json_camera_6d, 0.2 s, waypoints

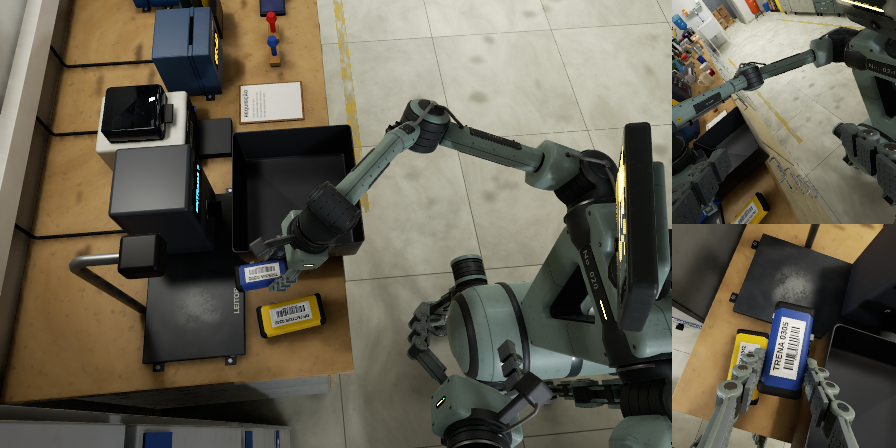R -108 84 849, -43 43 79, -19 -90 39, 44. L 171 137 628, 14 -54 83, 90 41 12, 116. Camera 960, 1 -40 -92
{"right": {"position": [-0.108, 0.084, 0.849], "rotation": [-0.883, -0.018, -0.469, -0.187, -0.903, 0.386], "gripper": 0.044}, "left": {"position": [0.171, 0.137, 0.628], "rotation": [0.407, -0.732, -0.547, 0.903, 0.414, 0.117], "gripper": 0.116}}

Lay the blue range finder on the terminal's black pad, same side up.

{"right": {"position": [-0.144, 0.117, 0.861], "rotation": [-0.876, -0.011, -0.483, -0.204, -0.898, 0.391], "gripper": 0.033}, "left": {"position": [0.171, 0.137, 0.628], "rotation": [0.406, -0.731, -0.548, 0.903, 0.414, 0.117], "gripper": 0.116}}
